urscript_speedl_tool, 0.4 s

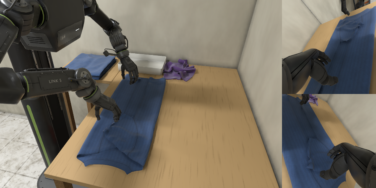R -132 503 620, -10 100 0, 96 10 25, 49, tips 12 9 104, 17 70 106, 3 70 105, -11 70 102, -23 72 92. L -67 502 919, -6 100 4, -69 -7 72, 48, tips 12 -9 104, 18 -70 105, 3 -70 105, -10 -70 102, -23 -72 92. Base. Camera 612, 0 54 84, 100 0 0

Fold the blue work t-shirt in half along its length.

speedl(in_tool([-0.079, 0.035, -0.022, -0.09, -0.04, -0.44]), a=5) # right
rq_move(101) # right
set_thumb([0.000, 0.000, 0.000]) # right
set_index([0.000, 0.000, 0.000]) # right
set_middle([0.000, 0.000, 0.000]) # right
set_ring([0.000, 0.000, 0.000]) # right
set_little([0.000, 0.000, 0.000]) # right
speedl(in_tool([0.157, -0.081, -0.019, 0.06, -0.03, 0.40]), a=5) # left
rq_move(102) # left
set_thumb([0.000, 0.000, 0.000]) # left
set_index([0.000, 0.000, 0.000]) # left
set_middle([0.000, 0.000, 0.000]) # left
set_ring([0.000, 0.000, 0.000]) # left
set_little([0.000, 0.000, 0.000]) # left
set_base([0.000, 0.000, 0.000])
